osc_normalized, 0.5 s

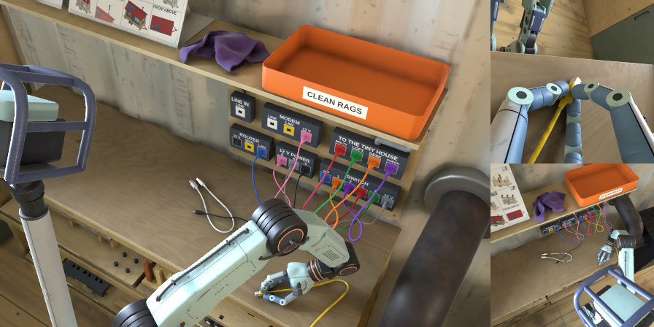R 345 -101 18, -52 68 -51, 58 73 38, 7, tips 0 -13 146, 7 4 144, -11 8 146. Base. Camera -349 -456 1298, 61 37 -70, 52 -85 0

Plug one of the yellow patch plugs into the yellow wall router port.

[-0.001, 0.001, 0.033, 0.000, 0.000, 0.000, 1.00, 0.000, 0.000, 0.000, 0.000, 0.000, 0.000, 0.000, 0.000, 0.000, 0.000, 0.000, 0.000]
